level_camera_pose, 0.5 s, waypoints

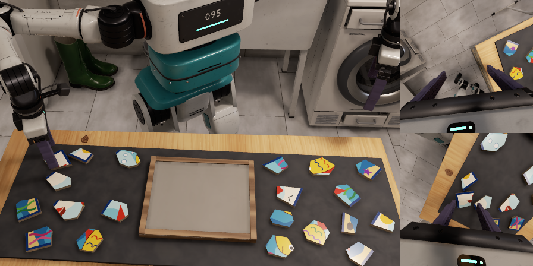R -396 854 652, 0 100 0, 34 0 -94, 64. L 480 789 826, 0 100 0, -33 0 -94, 128. Base. Camera 916, 0 76 65, 100 0 0
R401714413500600500534500406064 L620697457500600500467500406128 B500500500

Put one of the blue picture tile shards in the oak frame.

R403713405500600500477500403052 L620697456
